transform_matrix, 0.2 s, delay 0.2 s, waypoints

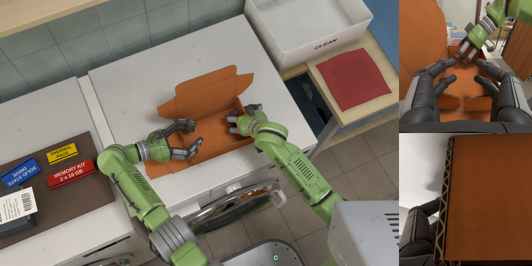R 578 -106 20, 66 -2 -75, 4 100 0, 14, tips 18 -15 126, 18 15 127, -18 11 129, -18 -14 127. L 550 68 83, -3 -98 -17, -100 3 -1, 35, tips 18 26 146, 18 -26 146, -18 -26 146, -18 26 146. Base. Camera 117 247 1274, 34 -15 -93, -40 -91 0
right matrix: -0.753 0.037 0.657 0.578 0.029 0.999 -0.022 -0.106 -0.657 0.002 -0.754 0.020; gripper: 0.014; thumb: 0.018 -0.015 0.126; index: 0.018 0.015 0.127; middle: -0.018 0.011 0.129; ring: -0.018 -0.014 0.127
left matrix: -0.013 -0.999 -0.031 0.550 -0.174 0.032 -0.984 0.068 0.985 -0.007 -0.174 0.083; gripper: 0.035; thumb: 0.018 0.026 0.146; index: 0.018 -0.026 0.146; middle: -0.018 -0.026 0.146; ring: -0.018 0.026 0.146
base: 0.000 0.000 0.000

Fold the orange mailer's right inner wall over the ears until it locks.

right matrix: -0.677 0.037 0.735 0.579 0.024 0.999 -0.029 -0.105 -0.735 -0.002 -0.678 0.014; gripper: 0.013; thumb: 0.018 -0.016 0.127; index: 0.018 0.013 0.125; middle: -0.018 0.000 0.121; ring: -0.018 -0.004 0.123
left matrix: -0.002 -0.999 -0.036 0.548 -0.160 0.036 -0.986 0.067 0.987 0.004 -0.160 0.076; gripper: 0.036; index: 0.018 -0.027 0.146; middle: -0.018 -0.027 0.146
base: 0.000 0.000 0.001
